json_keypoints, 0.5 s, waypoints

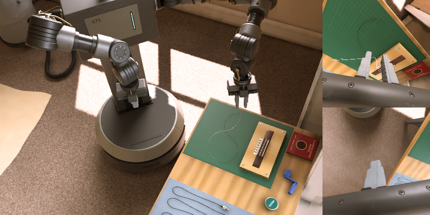R 450 -20 1034, 0 0 -100, 17 99 0, 0. L 530 391 909, 25 -7 -97, 26 97 0, 22. Camera 1334 -68 2315, -54 9 -84, 31 95 -10
{"right": {"points": [450.6, -20.2, 1154.1, 448.6, -30.1, 1034.1, 452.0, -10.4, 1034.1]}, "left": {"points": [500.1, 399.0, 1025.4, 535.2, 410.8, 909.3, 524.4, 370.2, 909.5]}}

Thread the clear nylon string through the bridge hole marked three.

{"right": {"points": [450.7, -20.2, 1154.1, 448.6, -30.3, 1034.1, 452.1, -10.4, 1034.0]}, "left": {"points": [500.0, 398.5, 1026.0, 533.4, 404.0, 909.9, 525.9, 376.0, 910.1]}}
